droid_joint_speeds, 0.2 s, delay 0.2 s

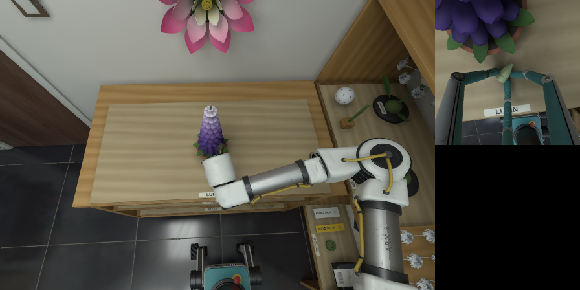R joints 102 23 -107 124 71 -78 -126, 527 35 785, 23 0 -97, -63 -76 -15, 19, tips 0 -24 201, 10 7 200, -9 6 199. Torso joints 244. Base. Camera 302 59 1587, 40 -4 -91, -5 -100 2

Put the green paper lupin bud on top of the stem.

[0.16, 0.00, 0.09, 0.16, 0.10, -0.15, 0.07, 0.98, 0.000, 0.000, 0.000, -0.005, -0.011, -0.004, 0.002, -0.007, -0.002, 0.000, 0.000, 0.000, 0.00]
